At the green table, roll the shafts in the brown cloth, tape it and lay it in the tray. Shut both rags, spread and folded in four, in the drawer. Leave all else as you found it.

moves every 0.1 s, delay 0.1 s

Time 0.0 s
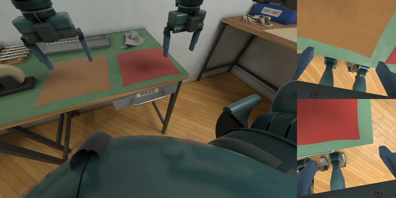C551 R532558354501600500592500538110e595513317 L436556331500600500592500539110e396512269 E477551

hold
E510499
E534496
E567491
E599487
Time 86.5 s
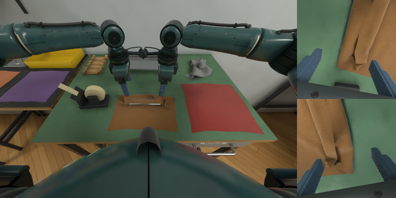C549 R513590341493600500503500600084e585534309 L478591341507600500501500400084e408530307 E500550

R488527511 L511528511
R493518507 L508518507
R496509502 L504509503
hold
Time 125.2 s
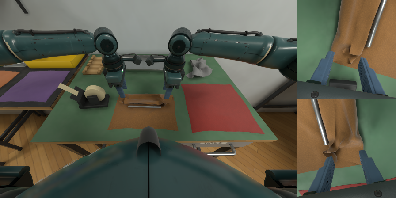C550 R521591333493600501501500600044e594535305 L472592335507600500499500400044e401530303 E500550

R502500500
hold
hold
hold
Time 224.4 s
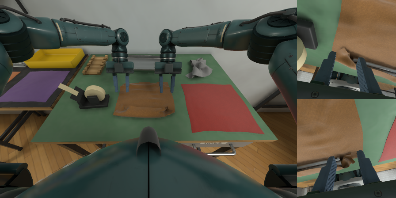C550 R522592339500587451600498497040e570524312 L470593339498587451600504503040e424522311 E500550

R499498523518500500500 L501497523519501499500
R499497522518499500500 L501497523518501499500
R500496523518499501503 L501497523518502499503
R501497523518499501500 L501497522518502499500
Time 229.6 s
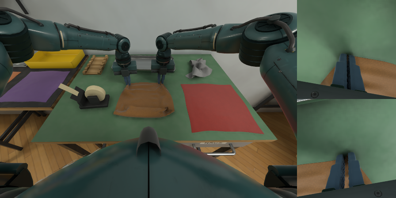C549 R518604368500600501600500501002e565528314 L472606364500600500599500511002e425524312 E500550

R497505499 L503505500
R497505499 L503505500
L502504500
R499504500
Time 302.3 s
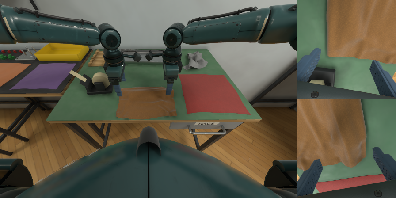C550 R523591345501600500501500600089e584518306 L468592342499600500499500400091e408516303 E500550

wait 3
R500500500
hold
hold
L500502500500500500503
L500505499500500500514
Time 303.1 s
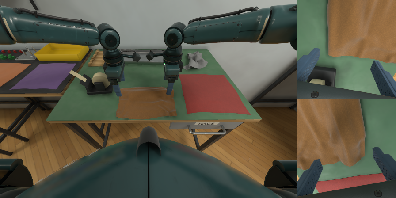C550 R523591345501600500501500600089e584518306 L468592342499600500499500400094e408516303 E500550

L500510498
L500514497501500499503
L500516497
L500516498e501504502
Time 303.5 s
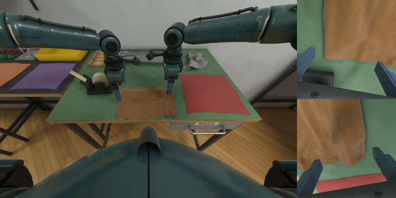C550 R523591345501600500501500600089e584518306 L468597341500600501499501400106e407519304 E500550

L500517499
L500515501
L499512501
L500508500
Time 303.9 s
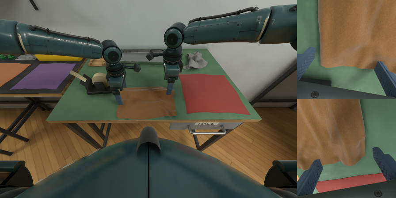C550 R523591345501600500501500600089e584518306 L468604341500600501499501400106e408521305 E500550

hold
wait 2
L500500500
L500501500
L500502500
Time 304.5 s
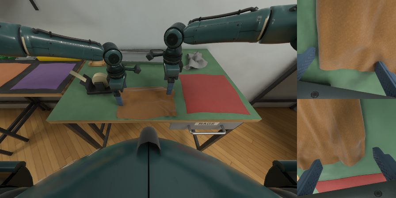C550 R523591345501600500501500600089e584518306 L468605341500600501499501400106e408522305 E500550

L500503500
L500503500
L500503500
hold
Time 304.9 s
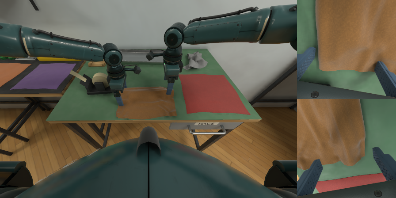C549 R523591345501600500501500600089e584518306 L468605341500600501499501400106e408522305 E500550

hold
L500503501501500500492
hold
L499503502501500500485
L499502503
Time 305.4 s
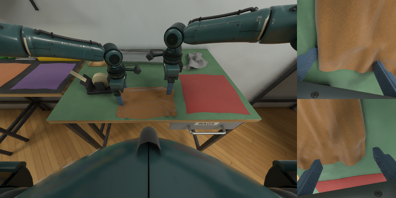C549 R523591345501600500501500600089e584518306 L468605341500600501498501400093e408522305 E500550

L499502503501499500490
L500502503
L500502502501500500490
L500503502
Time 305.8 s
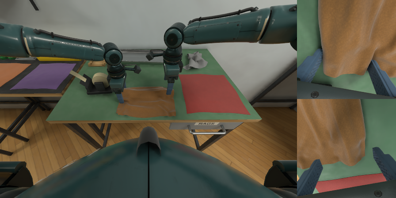C549 R523591345501600500501500600089e584518306 L468605342500600501499501400075e409522306 E500550

L500503502501500500491
L500503503
L499502503501500500491
L499502502
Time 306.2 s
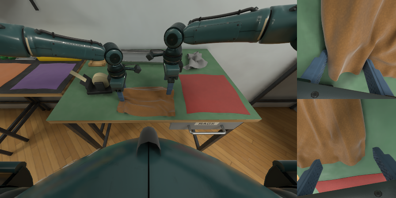C549 R523591345501600500501499600089e584518306 L468605343500600501499501400057e409523306 E500550

L500503502500500500491
L500503503
L500502503501500500490
hold
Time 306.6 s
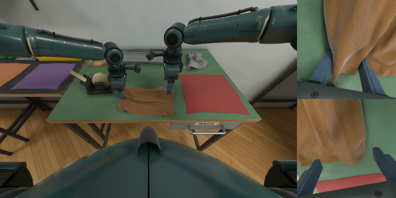C549 R523591345501600500501500600089e584518306 L468605344500600501499501400039e409523306 E500550

L500503502500500500491
L499503502
L499503502500501500492
L500502503
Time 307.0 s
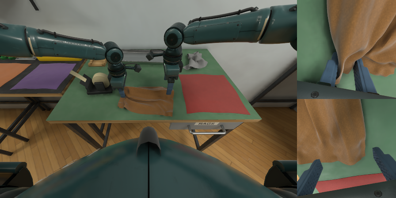C549 R523591345501600500501500600089e584518306 L468606345500600501499501400022e409523306 E500550

L500503503501500500491
L500503502501500500491
L499503502500500500495
L499502503
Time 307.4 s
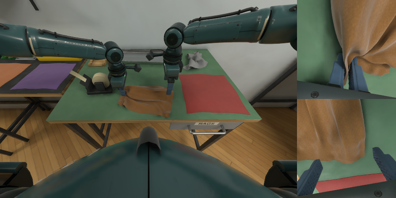C549 R523591345501600501501499600089e584518306 L468606345500600501499501400008e410523306 E500550

L500502502
L500503501
hold
L500503501501500500490
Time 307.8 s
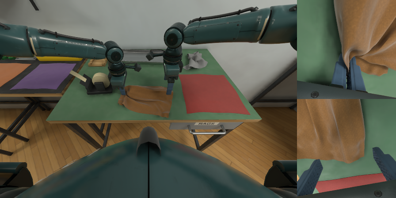C549 R523591345501600501501499600089e584518306 L468606346500600501499501400004e410524307 E500550

hold
L500502500500500500500
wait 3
L500502499500500500510
L500502498500500500507
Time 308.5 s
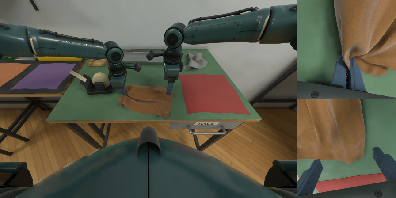C549 R523591345501600500501500600089e584518306 L468606346500600502499502400003e410523306 E500550

L500502497501500500511
L499502496
L499503495500500500510
L500503494500500500500
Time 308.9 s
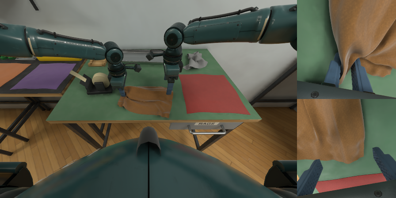C550 R523591345501600500501500600089e584518306 L468605345500600503499503400022e409523306 E500550

L500503494500500500509
L500503494
L499503494501500500508
L499503495
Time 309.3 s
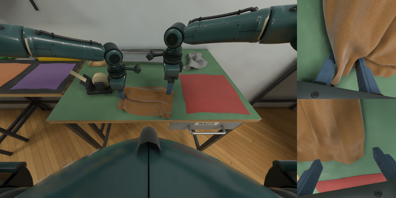C550 R523591345501600500501500600089e584518306 L468605343500600503499503400039e408523305 E500550

L499503495500500500508
L499503494500500500500
L500503494501500500508
L500503495
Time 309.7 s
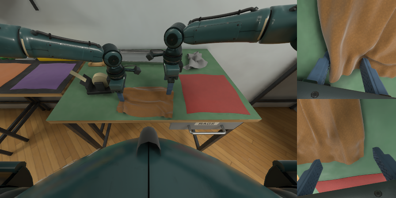C550 R523591345501600500501500600089e584518306 L468605341500600504499504400054e407522305 E500550

L500503495501500500508
L499503495
L499503494501500500506
L499503495
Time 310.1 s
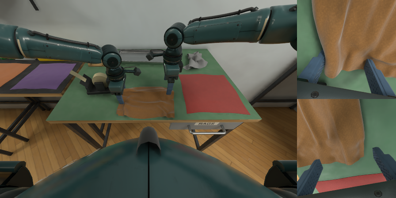C549 R523591345501600500501500600089e584518306 L468605339500600505499505400070e406522304 E500550

L499503497
hold
L500503499
hold
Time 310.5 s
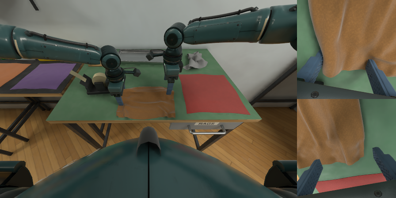C550 R523591345501600500501500600089e584518306 L468605338500600505499505400072e406522304 E500550

hold
hold
hold
hold
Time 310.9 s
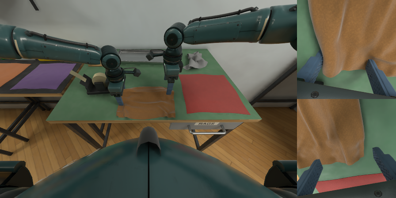C550 R523591345501600500501500600089e584518306 L468605338500600505499505400072e406522304 E500550

hold
hold
hold
hold
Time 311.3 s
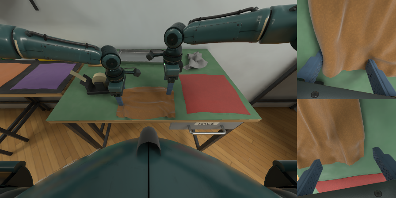C550 R523591345501600500501500600089e584518306 L468605338500600505499505400072e406522304 E500550

hold
hold
R500502501 L500502499
R500504502500500501494 L500501499500500500500
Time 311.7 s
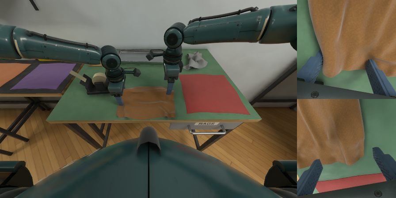C550 R523591345501600500501500600089e584518306 L468605338500600505499505400072e406522304 E500550

R501507504 L500498500
R501508505500500500493 L500495501500500500496
R501510504500500500500 L500494502499500500500
R501511503 L500496503499500500488
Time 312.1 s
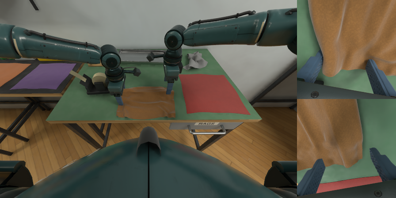C550 R524594347500600500501500600080e584520307 L468603338500600505499505400068e406521304 E500550

R501511503 L500497505499500500500
R500510502501500500500 L500499505499500500494
R499511501e498502501 L500501505
R500511501501500500497e498502501 L500503504
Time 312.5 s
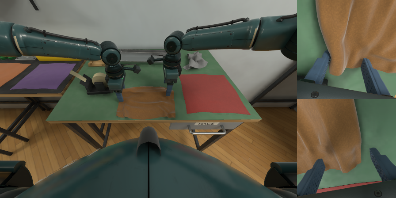C550 R524598348500600501501499600080e583522308 L468603339500600503499503400053e407521304 E500550

R500511501500500500497e499503501 L500505503
R500511500500500500500 L500507501
R500508500 L500506501500500500497
R500505500 L500504500500500500509
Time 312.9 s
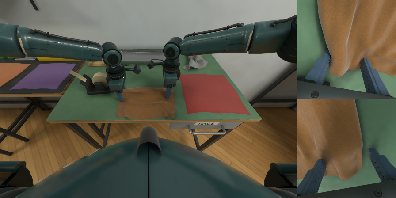C550 R524603348500600502501498600077e583524308 L468605341500600503499503400050e407523305 E500550

hold
R500501500
hold
hold
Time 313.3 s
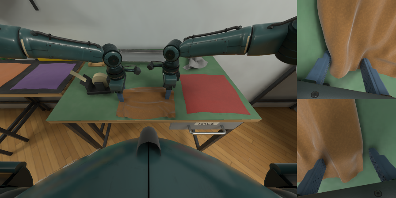C550 R524604348500600502501498600077e583524309 L468605341500600503499503400052e407523305 E500550

hold
hold
hold
hold
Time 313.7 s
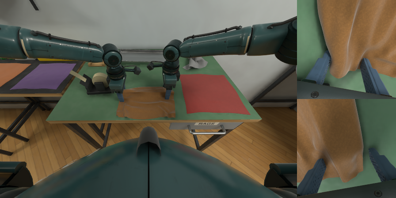C550 R524604348500600502501498600077e583524309 L468605341500600503499503400052e407523305 E500550

hold
R500501500 L500502500
R500502500
R500503500 L500503499
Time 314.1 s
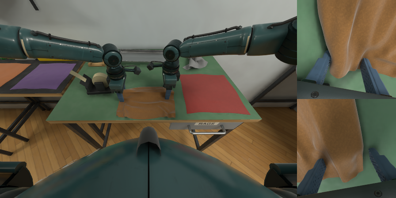C549 R524604348500600502501498600077e583525309 L468605341500600503499503400052e407523305 E500550

R500503500
R500503500
L500502500
hold
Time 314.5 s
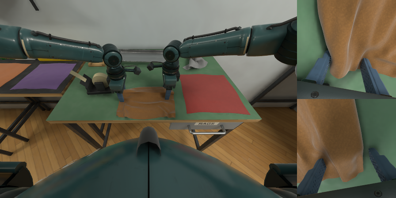C549 R524605348500600501501499600077e583525309 L468605341500600503499503400052e407523305 E500550

hold
hold
hold
hold
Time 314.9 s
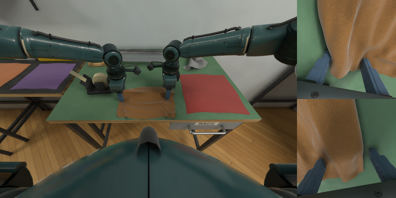C549 R524605348500600501501499600077e583525309 L468605341500600503499503400052e407523305 E500550

hold
hold
hold
hold
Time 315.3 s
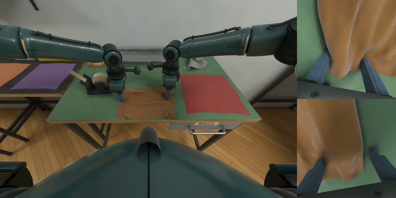C549 R524605348500600501501499600077e583525309 L468605341500600503499503400052e407523305 E500550

hold
hold
hold
hold
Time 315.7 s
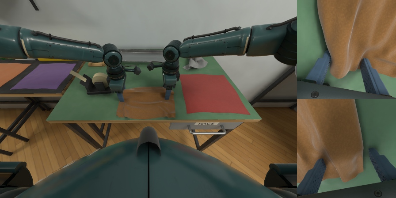C549 R524605348500600501501499600077e583525309 L468605341500600503499503400052e407523305 E500550

hold
hold
hold
hold
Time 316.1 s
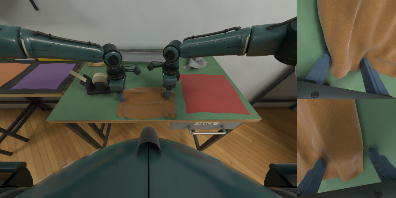C549 R524605348500600501501499600077e583525309 L468605341500600503499503400052e407523305 E500550

R500503500500500500492 L500502500500500500494
hold
R500502500501500500485 L500503501500500500492
hold
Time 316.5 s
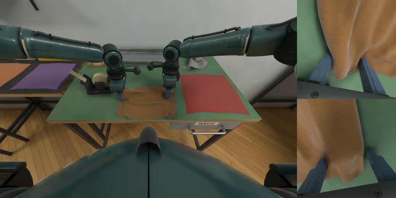C549 R524605348500600501501499600065e583525309 L468605341500600503498503400042e407523305 E500550

R500502501501500500491 L500502502500499500494
R500503501
R501503500500500500490 L500503502500500500494
R501503500500500500490
